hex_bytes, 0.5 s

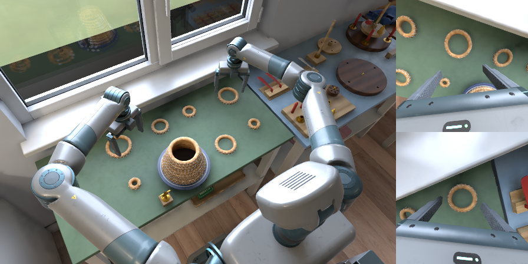R 197 1075 967, 0 100 0, 100 0 3, 122. L -237 1011 619, 1 100 -1, 54 0 84, 128. Base. Camera 1131, 3 83 55, 100 -4 0

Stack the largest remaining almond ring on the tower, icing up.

8008008008008008000C4AC27CBA837F980280D000800800800
